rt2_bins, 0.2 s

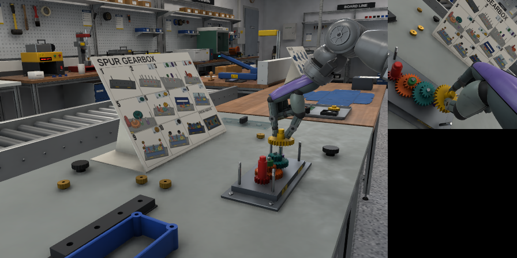R 649 64 943, 0 0 -100, 94 34 0, 0, tips 15 38 122, 15 65 123, 7 32 71, -8 29 64, -17 31 56. Base. Camera 218 649 1137, 77 -59 -25, -61 -79 -2

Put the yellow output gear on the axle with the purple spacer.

0 129 127 127 128 128 128 254 128 128 128 128 128 128 128 128 128 128 128 128 128 128 128 128 128 128
